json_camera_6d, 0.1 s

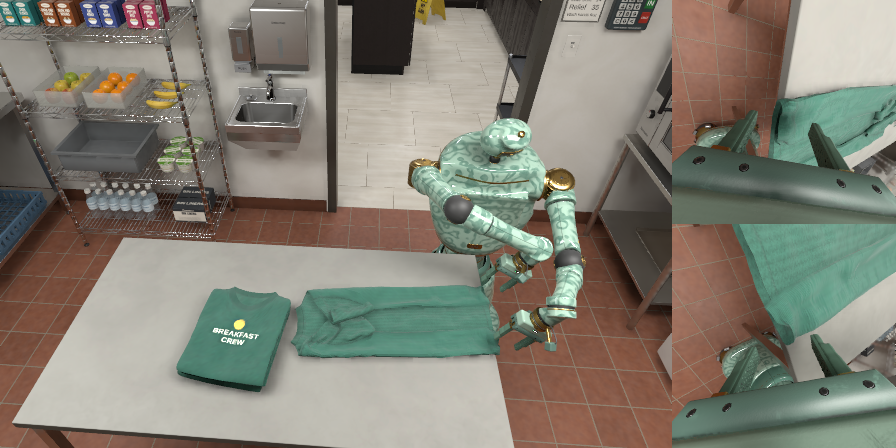R 549 206 1642, -49 60 63, -86 -45 -23, 72. L 534 363 1465, -49 60 63, -86 -46 -23, 72. Base. Camera 1297, 0 -75 -66
{"right": {"position": [0.549, 0.206, 1.642], "rotation": [-0.149, 0.659, -0.737, -0.860, -0.454, -0.233], "gripper": 0.072}, "left": {"position": [0.534, 0.363, 1.465], "rotation": [-0.150, 0.652, -0.744, -0.858, -0.460, -0.230], "gripper": 0.072}, "base": [0.000, 0.000, 0.000]}

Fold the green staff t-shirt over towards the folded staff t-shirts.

{"right": {"position": [0.536, 0.217, 1.653], "rotation": [-0.149, 0.661, -0.736, -0.823, -0.496, -0.279], "gripper": 0.072}, "left": {"position": [0.519, 0.374, 1.477], "rotation": [-0.149, 0.651, -0.744, -0.821, -0.501, -0.274], "gripper": 0.072}, "base": [0.000, 0.000, 0.000]}
